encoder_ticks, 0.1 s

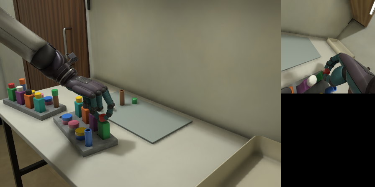R joints -50 15 -37 121 -57 50 118, 467 -38 93, 13 -20 -97, 43 -87 24, 15, tips 15 33 124, 23 62 125, 6 63 125, -10 43 56, -22 42 51. Torso joints 632. Base. Camera 32 -572 430, 70 61 -37, 66 -75 1
1478,2218,1625,3420,1397,2618,3396,15,15,33,124,23,62,125,6,63,125,-10,43,56,-22,42,51,632,0,0,2048

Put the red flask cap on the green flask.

1570,2190,1645,3381,1561,2575,3196,0,16,46,119,22,55,122,6,56,122,-10,43,56,-22,42,51,632,0,0,2048
